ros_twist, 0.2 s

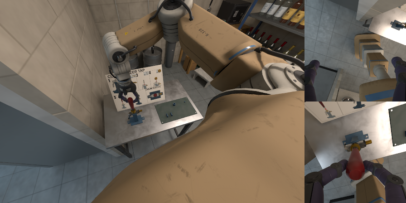R 414 -174 261, 0 0 -100, -67 -75 0, 22, tips 0 -19 145, 0 19 146. L 373 223 614, 0 0 -100, 0 -100 0, 126, tips 0 75 146, 0 -74 147. Base. Head -40 54. Camera 72 -47 735, 44 -38 -81, -65 -76 0

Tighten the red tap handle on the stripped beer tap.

right_twist: {linear: {x: 0.006, y: -0.001, z: -0.001}, angular: {x: 0.00, y: 0.00, z: -2.04}}
right_gripper: {position: 0.007}
right_thumb: {thumb_x: 0.000, thumb_y: 0.000, thumb_z: 0.000}
right_index: {index_x: 0.000, index_y: 0.000, index_z: 0.000}
left_twist: {linear: {x: 0.001, y: -0.002, z: 0.000}, angular: {x: 0.00, y: 0.00, z: 0.00}}
left_gripper: {position: 0.126}
left_thumb: {thumb_x: 0.000, thumb_y: 0.000, thumb_z: 0.000}
left_index: {index_x: 0.000, index_y: 0.000, index_z: 0.000}
cmd_vel: {linear: {x: 0.000, y: 0.000}, angular: {z: 0.00}}
head: {pan: 0.00, tilt: 0.00}
